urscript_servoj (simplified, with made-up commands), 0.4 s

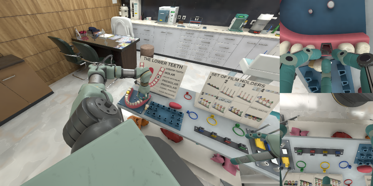R joints 92 33 -81 114 -126 121 130, 436 -120 256, 0 0 -100, 0 100 0, 142, tips 0 -82 147, 71 41 147, -71 41 147. L joints 40 74 -55 104 -135 96 39, 395 464 59, 0 0 -100, 76 65 0, 16, tips 0 19 145, 16 -10 145, -8 -5 146. Torso joints 452. Base. Head 54 46. Camera 72 67 647, 40 57 -72, 81 -58 0
right: servoj([1.6078, 0.5704, -1.4214, 1.9893, -2.2001, 2.1171, 2.2741])
right: rq_move(0)
right: set_thumb([0.000, -0.082, 0.147])
right: set_index([0.071, 0.041, 0.147])
right: set_middle([-0.071, 0.041, 0.147])
left: servoj([0.7045, 1.2890, -0.9534, 1.8106, -2.3493, 1.6791, 0.6755])
left: rq_move(226)
left: set_thumb([0.000, 0.019, 0.145])
left: set_index([0.016, -0.010, 0.145])
left: set_middle([-0.008, -0.005, 0.146])
set_torso([0.452])
set_base([0.000, 0.000, 0.0000])
set_head([0.9508, 0.8020])

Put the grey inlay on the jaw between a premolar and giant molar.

right: servoj([1.6080, 0.5690, -1.4221, 1.9867, -2.2001, 2.1170, 2.2729])
left: servoj([0.7339, 1.3019, -0.9495, 1.8258, -2.3446, 1.7200, 0.6599])
left: rq_move(167)
left: set_thumb([0.000, 0.036, 0.148])
left: set_index([0.033, -0.020, 0.148])
left: set_middle([-0.021, -0.012, 0.147])
set_base([0.000, 0.000, -0.0001])
